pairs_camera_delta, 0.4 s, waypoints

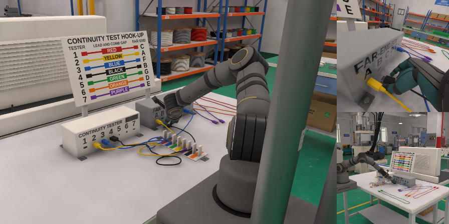R 0 53 1245, -43 64 64, 66 -26 70, 16, tips 13 20 105, 13 60 106, 6 37 62. Base. Camera 525, 3 -93 -37

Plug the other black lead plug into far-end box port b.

position x=-2 y=+4 z=+2 rotation rx=+0.2 ry=-0.2 rz=+0.1 grip=-5 thumb thumb_x=+1 thumb_y=+5 thumb_z=+0 index index_x=+0 index_y=-6 index_z=+0 middle middle_x=+0 middle_y=+0 middle_z=+0 | base forward=+0 left=+0 turn_left=+0.0
